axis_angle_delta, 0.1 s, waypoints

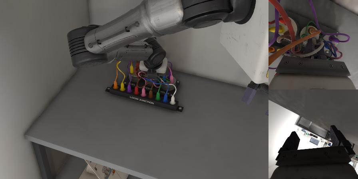R 127 -68 983, -36 61 -71, -31 -79 -52, 94. L 460 169 910, 34 -19 -92, -49 -87 0, 11. Base. Camera -582 568 1827, 71 -22 -66, -29 -96 0

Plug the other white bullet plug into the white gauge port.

right position: -0.1 0.0 0.1; rotation: -0.49 -0.86 0.14 0.3
left position: -0.5 0.4 -1.1; rotation: 0.51 0.82 0.26 0.8; gripper: 0.0
base: 0.0 0.0 0.0
